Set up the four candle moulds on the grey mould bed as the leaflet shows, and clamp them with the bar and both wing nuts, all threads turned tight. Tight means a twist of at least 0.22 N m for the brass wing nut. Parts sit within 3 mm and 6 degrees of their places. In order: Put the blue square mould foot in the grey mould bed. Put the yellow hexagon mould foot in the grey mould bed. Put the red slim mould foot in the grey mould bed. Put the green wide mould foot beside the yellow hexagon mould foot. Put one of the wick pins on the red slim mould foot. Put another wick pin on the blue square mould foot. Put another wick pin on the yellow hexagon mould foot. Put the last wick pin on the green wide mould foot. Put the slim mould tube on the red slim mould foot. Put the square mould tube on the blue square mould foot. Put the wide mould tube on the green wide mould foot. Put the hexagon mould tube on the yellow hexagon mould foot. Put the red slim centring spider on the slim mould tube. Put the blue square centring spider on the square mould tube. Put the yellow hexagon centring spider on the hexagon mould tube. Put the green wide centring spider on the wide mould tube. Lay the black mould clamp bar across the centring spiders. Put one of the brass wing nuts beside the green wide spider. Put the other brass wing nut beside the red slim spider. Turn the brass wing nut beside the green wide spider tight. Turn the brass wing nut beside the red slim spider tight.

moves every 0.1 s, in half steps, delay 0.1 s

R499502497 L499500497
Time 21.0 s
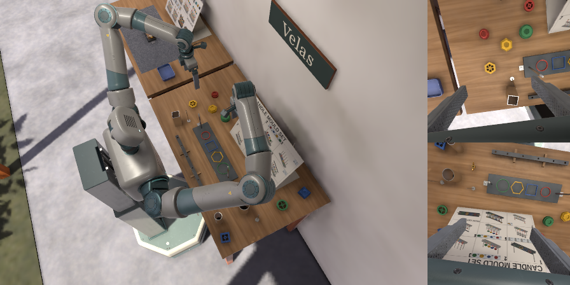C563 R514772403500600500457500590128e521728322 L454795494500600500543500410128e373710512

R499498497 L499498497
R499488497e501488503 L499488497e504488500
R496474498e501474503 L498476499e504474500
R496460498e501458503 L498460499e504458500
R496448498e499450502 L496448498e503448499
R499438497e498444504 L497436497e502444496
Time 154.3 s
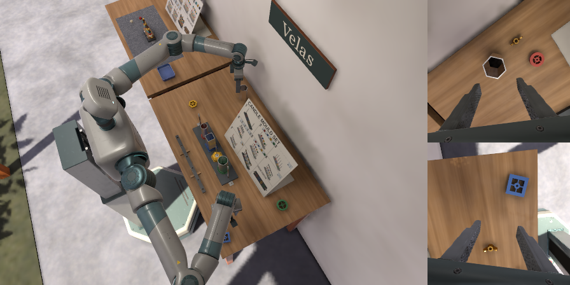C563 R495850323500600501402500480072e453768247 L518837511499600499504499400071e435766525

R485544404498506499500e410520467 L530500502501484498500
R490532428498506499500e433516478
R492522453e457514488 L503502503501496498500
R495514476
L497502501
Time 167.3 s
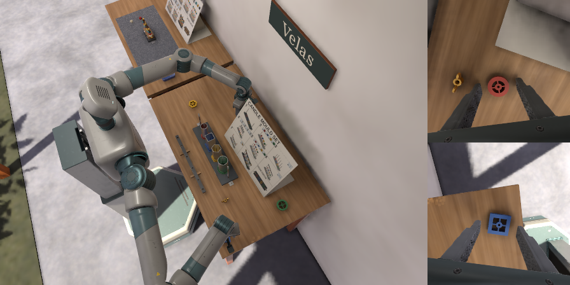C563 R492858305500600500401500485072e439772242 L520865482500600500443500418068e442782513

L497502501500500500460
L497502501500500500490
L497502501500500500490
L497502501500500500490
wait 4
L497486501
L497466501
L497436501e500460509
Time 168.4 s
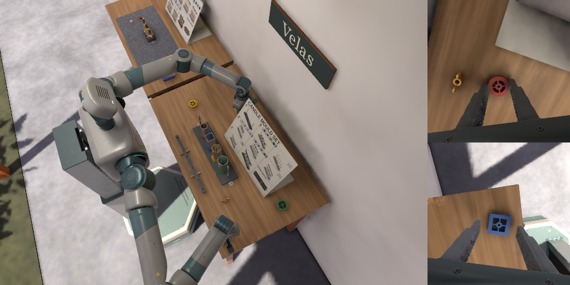C563 R492858305500600500401500485072e439772242 L520864482499600500443500418040e442782513

L497414501e502444510
L497394501
L496384498
L493388497500502500500
L484400491500504500500
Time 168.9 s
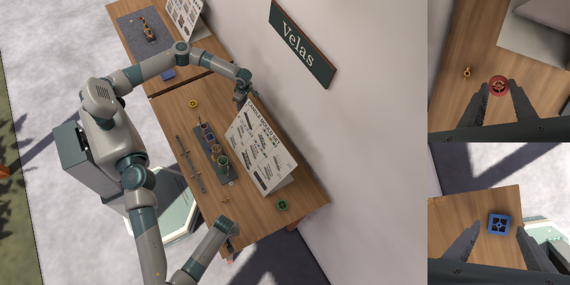C563 R492858305500600500401500485072e439772242 L520846482500600501444500417040e442771516

L467426481500508500500
L446446468499514502500e484466521
L423466451499522502500e477476527
L406474440499526502500e474480530
L395482431499530502500e475486528
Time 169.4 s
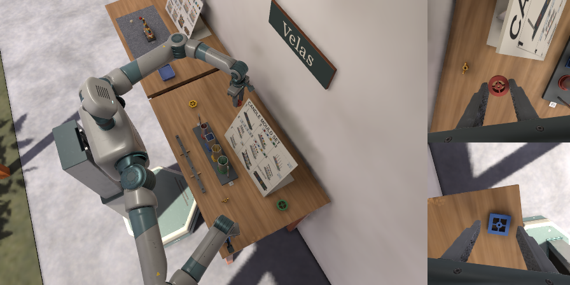C563 R492858305500600500401500485072e439771242 L512829477500600501437501422040e439762521

L389484428499530502500e479490524
L389484428499530502500e484488517
L389484428499530502500e488486512
L389486428499530502500
L392486427498530504500
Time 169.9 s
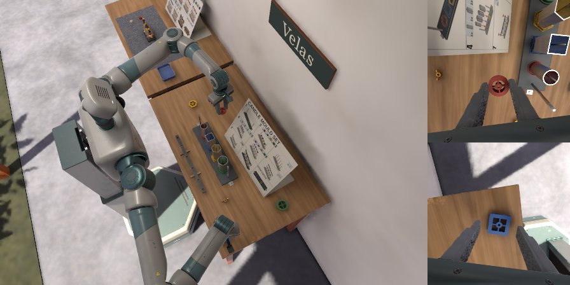C563 R492858305500600500401500485072e439771242 L490825461501600501422501438040e434759526

L400492433498528504500
L414498443499524502500
L433504458499520502500
L452508470499514502500
L472508484
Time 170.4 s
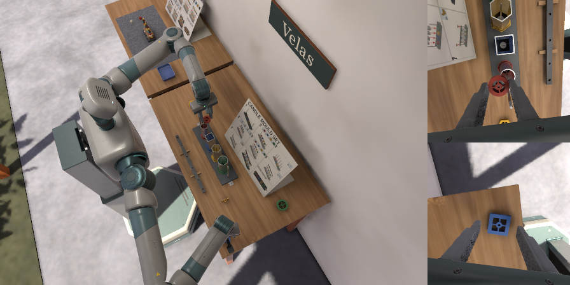C563 R492858305500600500401500485072e439772242 L470823448501600501411501454040e435758525

hold
hold
hold
L496508500
L495516502498498499500
L495524502
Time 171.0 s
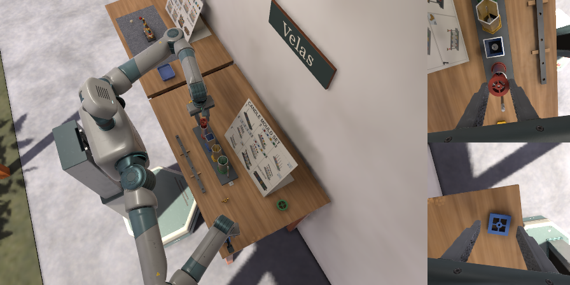C563 R492858305500600500401500485072e439772242 L467825446499600501410500457040e436759524

L495526502
L497526501
L497526501
L498526499
L497526501
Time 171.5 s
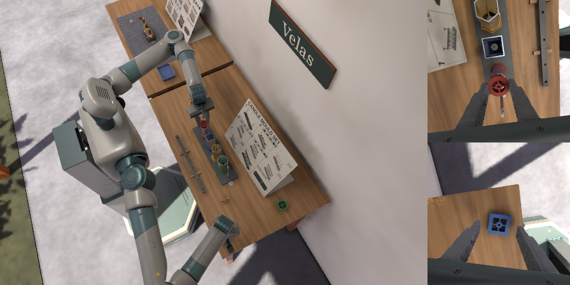C563 R492858305500600500401500485072e439772242 L466830446500600500410500456040e435762525

L497526501
L497524501
L497518501
hold
hold
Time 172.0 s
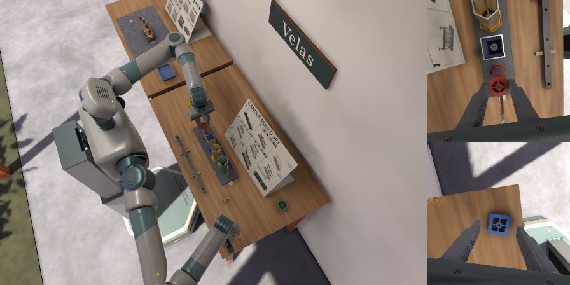C563 R492858305500600500401500485072e439772242 L466835446500600500410500456040e435766525

R497516501500502500500 L497504501500500500515
R497530501 L497500501
R496540500 L496486505
R496536498 L493470510500498500519
R498524499 L485460529500494500500
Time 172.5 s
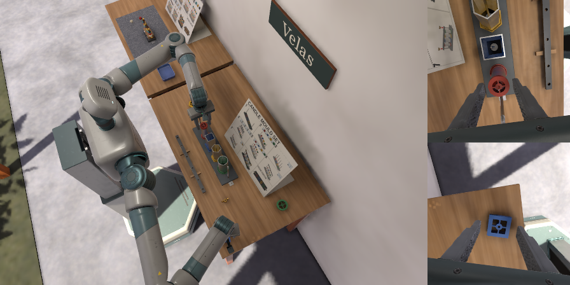C563 R492862305500600500401500485072e440771242 L466834446499600500410500456055e435766525

R497514501501500498460 L479458548500488500500e461462540
R497506501501500498460e507492503 L470464574500482500500
R497502503500500500460e504492500 L464476593500478500500
R497500501500500500490 L460502603500476500500
R497502501500500500490 L461532601500476500500
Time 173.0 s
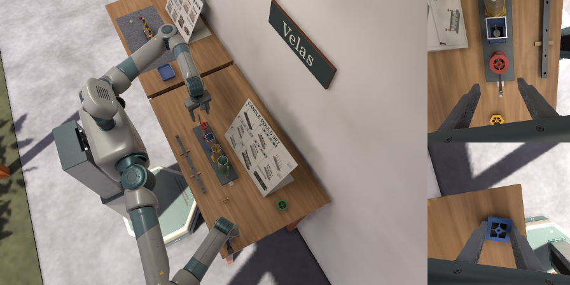C563 R492865305500600500401500485045e442770242 L461826460500600500415500447074e421759537

R497502501500500500490 L460558596500476500500
L464570593500476500500
L464578593500476500500
L464580593502478501500
L462582593502478501500
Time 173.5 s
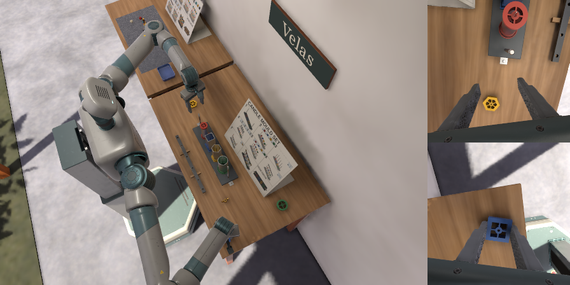C563 R492865305500600500401500485045e442770242 L454839480500600499427499432074e401768549

L464580589503478499500
L467572582501480498500
L471562572501482498500
L479546554501486498500
L485534539500490500500
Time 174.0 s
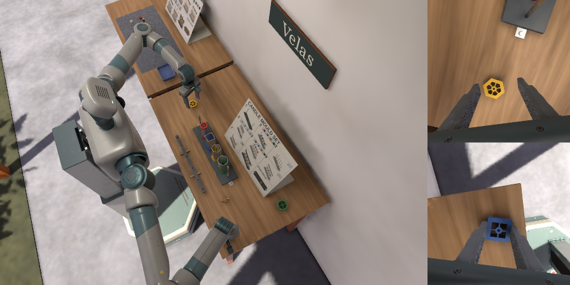C563 R492865305500600500401500485045e442770242 L447854498500600500438500422074e384775555

L491520520
hold
hold
hold
hold
hold
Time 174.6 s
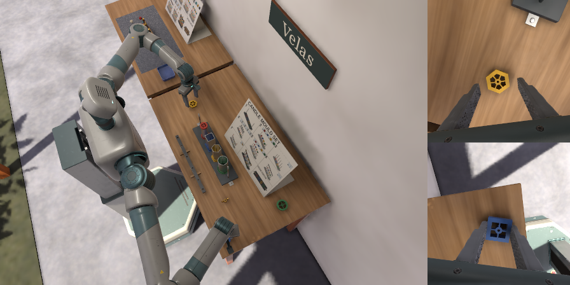C563 R492865305500600500401500485045e442770242 L446857502500600500440500420074e381776555

R498502499
L501502498
hold
hold
R498502499
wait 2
R498486504
R498468510
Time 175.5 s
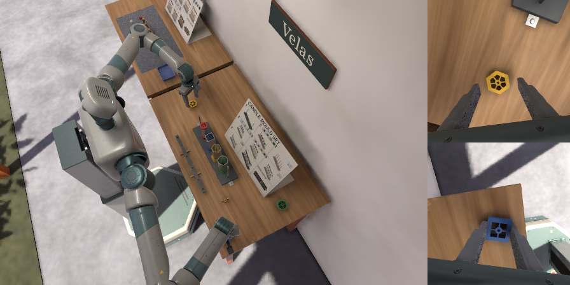C563 R492865305500600500401500485045e441770242 L446857502500600500440500420074e382777555

R495446533500498500500
R491436555500496500500
R492432584500494500500
R498432601500492500500
R506434612500492500500
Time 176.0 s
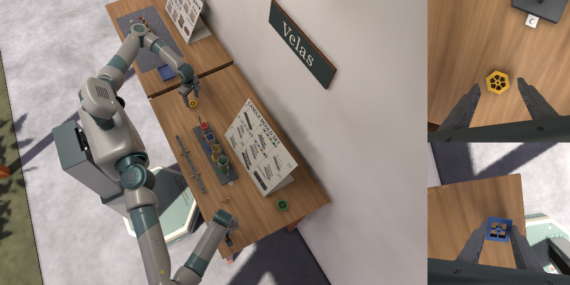C563 R491855313500600500401500484045e445769244 L446857501500600500440500420074e382776555

R513434615500492500500
R513434617502492501500
R510432618502492501500
R502432616502492501500e616448589
R497434617500492500500e613440597
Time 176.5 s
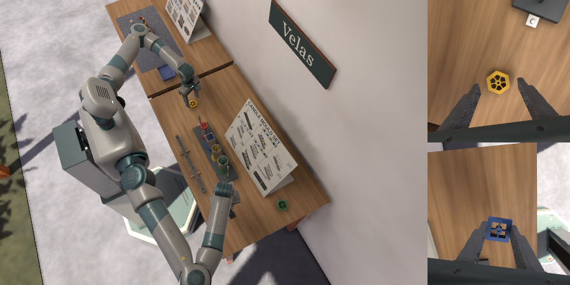C563 R494840337500600500402500478045e470762256 L446858502500600500440500420074e382776555

R491434616500492500500e604434602 Le502492501
R483436615502492501500e593436608
R476436616502492501500
R467446616502492501500
R459464620502490501500
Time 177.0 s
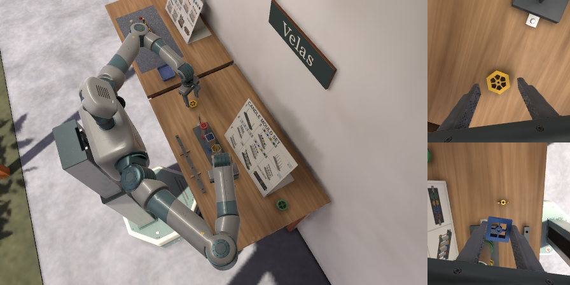C563 R492825362500600500404500472045e493749278 L446858502500600500440500420074e382776555

R451482623502490501500
R447498623501490503500e565460652
R447506623502490501500
R457508625502490501500
R466508629502490501500
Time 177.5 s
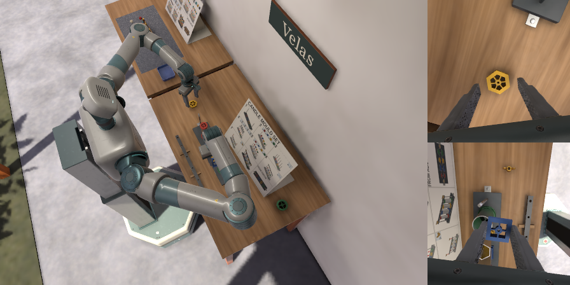C563 R483821389500600499406500465045e508739310 L446858502500600500440500420074e382776555

R476508631502490501500
R478508630502490501500e514494648 L498500499
R481510620503492499500
R483512604503492499500
R487516575
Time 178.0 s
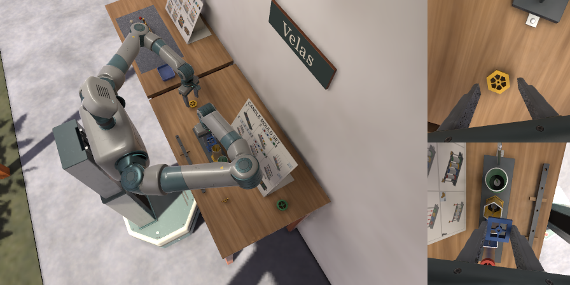C563 R477822417500600499409499458045e514737343 L446857502500600500440500420074e382775555

R493516551
R496512524
R498506510
hold
R499502497500498500500
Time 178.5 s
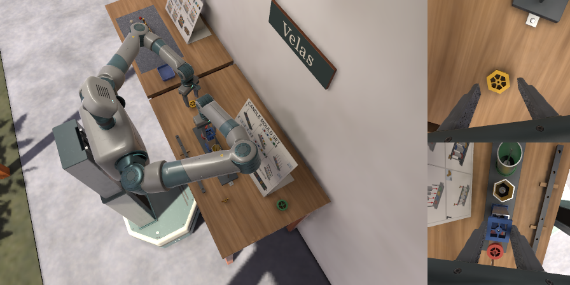C563 R475825429500600500410500456045e514739355 L446857502500600500440500420074e382775555

hold
hold
R496508498
R494516498
R494524498
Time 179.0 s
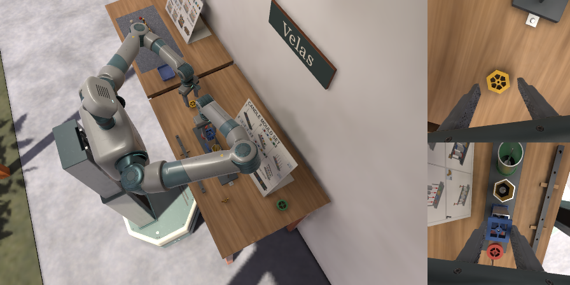C563 R475826429500600500410500456045e514739356 L446857502500600500440500420074e382775555

R496526498
R499528497
R499528497
R499528497
R499526497
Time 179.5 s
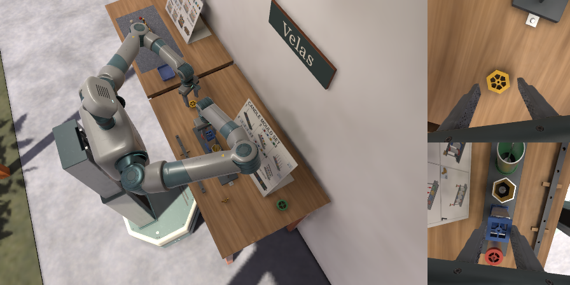C563 R475831429500600500410500456045e514742356 L446857502500600500440500420074e382775555

R499526497
R499524497
R498518499e499504506
hold
hold
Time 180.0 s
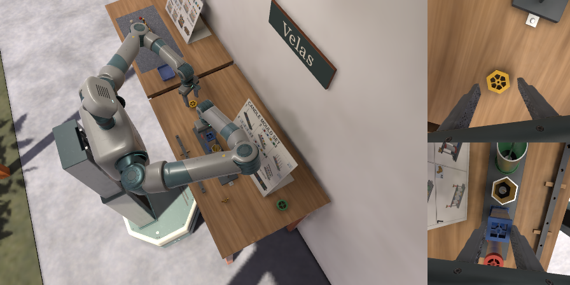C563 R475835429500600500410500456045e515745357 L446857502500600500440500420074e382775555

hold
R499504497500500500515 L498516499
R499502497 L498532499
R500488496 L498540499
R500470489 L498538499
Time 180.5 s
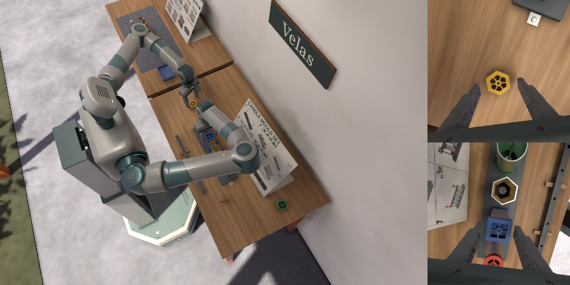C563 R475836428500600499410500456060e515745358 L446861502500600500440500420074e382776555

R504460471 L498524499503498499500
R509460449500502500522 L499514497503498499460
R517468420 L499506497501500498460
R527478398500504500500 L499502497500500500460
R536484382500504500500e492492362 L499502497500500500460
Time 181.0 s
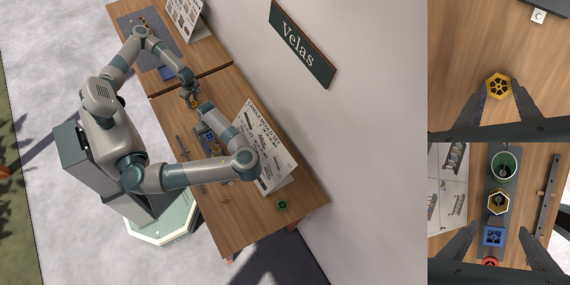C563 R478827417500600500410500457082e514740343 L446865502500600500440500420048e382779555

R541486376500506500500e483498353 L499502497500500500490
R547486376e474500349 L499502497500500500490
R552488379500506500500e465508345 L498502499500500500490
R560492382e456514355
R566496387498506499500e453522362
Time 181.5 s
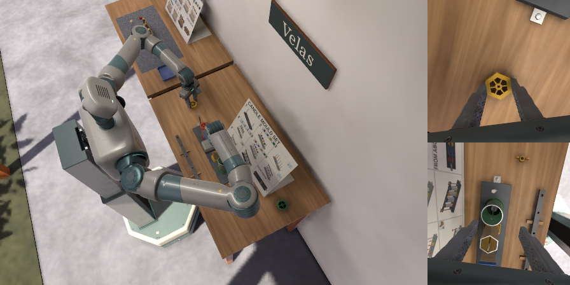C563 R487825393500600501408500460082e511741316 L446865502500600500441500420048e382779555

R571508391498506499500e450524380
R578518396498506499500
R585526404498506499500
R590530408498506499500
R596532415498506499500
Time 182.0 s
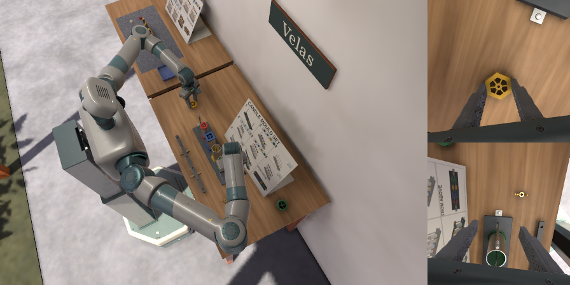C563 R506828369500600500407500464082e497748285 L446865502500600500441500420048e382779555

R600532421498506499500
R606532431499506497500e481516472
R610530437499506497500
R614532443
R615534450499504497500
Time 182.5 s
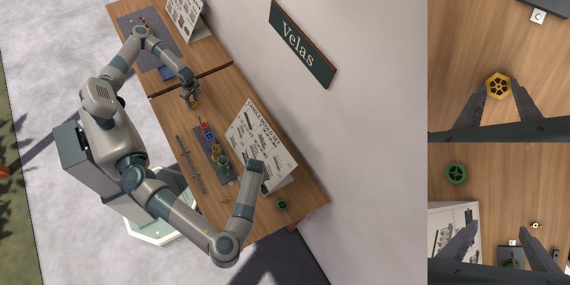C563 R527834355499600500405499468082e493752278 L446865502500600500441500420048e382779555

R614546458499504497500
R611558465499506497500
R603572473e535520546
R596580479499504497500e538522553
R585578485e536526553
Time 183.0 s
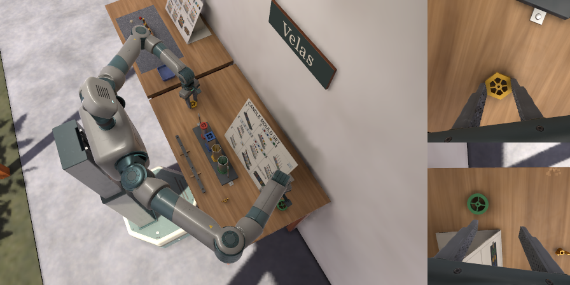C563 R553847345498600500404498471082e498757284 L446865502500600500441500420048e382779555

R573572488500504496500e534528552
R557554494
R540540498 L498502499
R521520502
R508508501501500498500
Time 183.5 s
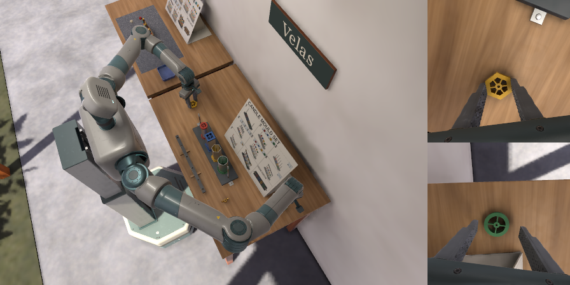C563 R565858343499600500404499473082e503762291 L446865502500600500441500420048e382779555

hold
hold
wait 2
L499484497
L501464492500502500500
L507436479500504500500
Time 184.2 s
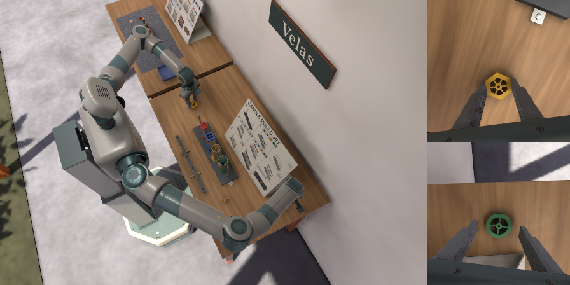C563 R565859343500600500404500473082e503762292 L446863502500600500441500420048e382778555

L512420462500506500500
L521404442500508500500
L527398429500510500500e577450479
L530394421500512500500e585440474
L531394419500514500500
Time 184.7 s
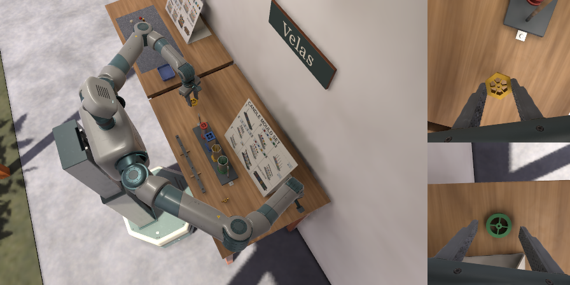C563 R565858343500600500404500473082e503762292 L449847493501600500437501422048e390772553

L531396419499514502500
L531398418499514502500
R497500501 L534414412499512502500
L537432405500514500500
L542460392500516500500
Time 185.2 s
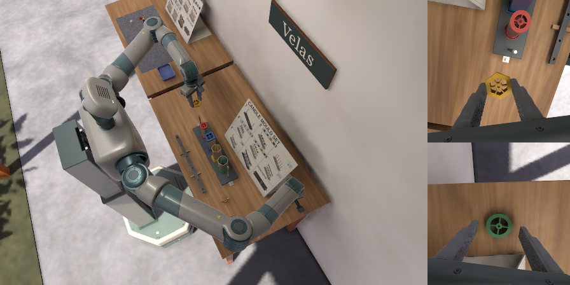C563 R565859343500600500404500473082e503762292 L458823473500600501429500430048e414757542

L546482383500518500500
L550498375498520499500e607490409
L549506373498520499500
L549510373499520497500
L549512373499520497500
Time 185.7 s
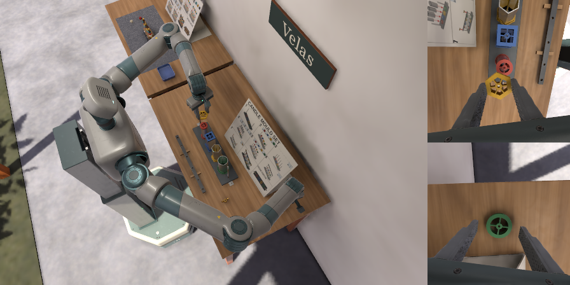C563 R565859343500600500404500473082e503762292 L469819447499600501420500441048e437754522

L550514374499520497500
L549514377498520499500
L545516386498518499500
L538516401499516497500
L528516425499512497500
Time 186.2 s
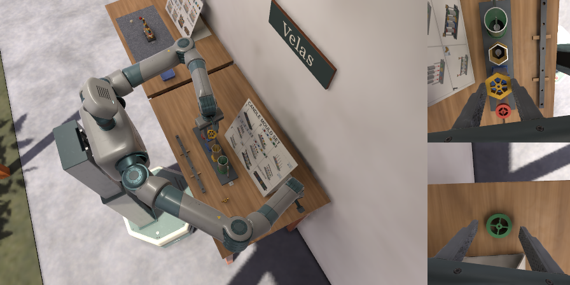C563 R565859343500600500404500473082e503762292 L479822423499600501412500452048e451756502

L520514450499508497500
L509510474
hold
hold
hold
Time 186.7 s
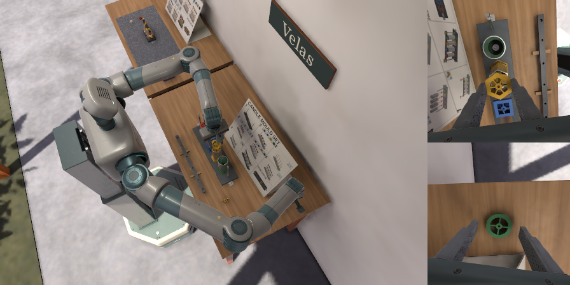C563 R565859343500600500404500473082e503762292 L483824412500600501410500457048e456758492

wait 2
L497508503
L494516504
L494522504
L495526502e501506498
L497526501e502506496
